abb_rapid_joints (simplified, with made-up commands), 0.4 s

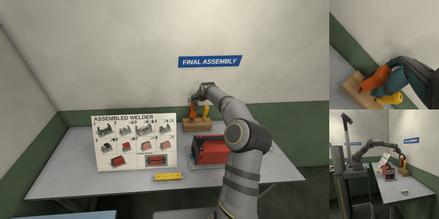R joints 29 43 34 66 -25 39 2, 661 -68 202, 2 -1 -100, 100 2 2, 60, tips 13 3 105, 18 75 105, 3 76 105. Torso joints 583. Base. Camera 25 153 715, 77 -5 -64, -7 -100 0
MoveAbsJ [29.5,42.9,34.2,66.3,-25.0,39.2,1.9], v10, fine, tool0;
g_MoveTo 60.3;
Set_thumb [13.0,2.8,104.6];
Set_index [17.7,75.2,105.3];
Set_middle [3.5,76.1,105.3];
Set_torso [582.9];
Set_base [0.0,0.0,0.0];

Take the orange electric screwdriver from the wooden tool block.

MoveAbsJ [29.2,44.3,32.5,69.7,-25.8,34.4,2.9], v80, fine, tool0;
g_MoveTo 60.5;
Set_index [17.7,75.0,105.3];
Set_middle [3.4,76.3,105.3];
Set_base [0.0,-0.2,0.0];
